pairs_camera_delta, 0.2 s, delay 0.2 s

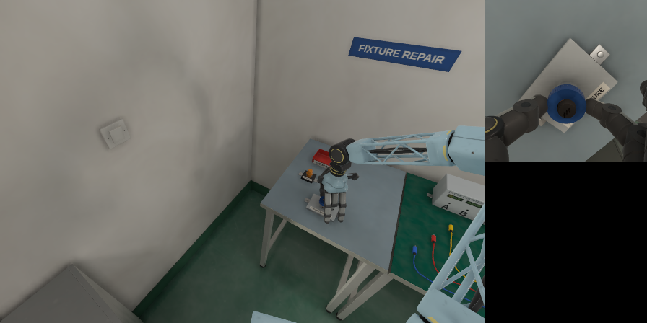R 374 172 972, 1 75 67, 6 66 -75, 43, tips 0 -34 175, 30 99 175, 0 32 178, -30 105 172. Camera 838, 0 -74 -67

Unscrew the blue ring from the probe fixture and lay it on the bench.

position x=-1 y=-1 z=-1 rotation rx=+0.0 ry=-10.8 rz=-9.7 grip=-15 thumb thumb_x=+0 thumb_y=+14 thumb_z=-3 index index_x=+0 index_y=+0 index_z=+0 middle middle_x=+0 middle_y=-19 middle_z=-5 ring ring_x=+0 ring_y=+0 ring_z=+0
